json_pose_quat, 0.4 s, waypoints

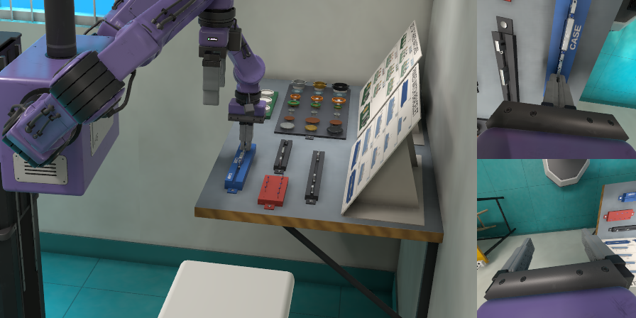R 387 -173 391, 0 0 -100, 0 100 0, 94. L 416 409 39, 0 0 -100, -100 7 0, 4. Base. Camera 530 -1562 868, -6 91 -40, 100 8 3
{"right": {"position": [0.387, -0.173, 0.391], "rotation": [0.000, 0.000, -1.000, 0.000], "gripper": 0.094}, "left": {"position": [0.416, 0.409, 0.039], "rotation": [0.001, 0.680, -0.733, 0.002], "gripper": 0.004}, "base": [0.000, 0.000, 0.000]}

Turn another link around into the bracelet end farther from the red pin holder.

{"left": {"position": [0.416, 0.408, 0.038], "gripper": 0.019}}
